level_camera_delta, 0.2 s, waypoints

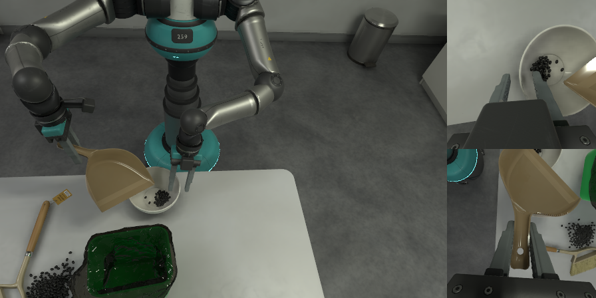R -297 718 491, 14 99 -2, 12 -4 -99, 21. L -49 870 500, -15 94 -30, -98 -19 -10, 36. Camera 932, 8 80 59, 100 -9 0

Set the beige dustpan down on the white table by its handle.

R483505497501500492479 L505479507
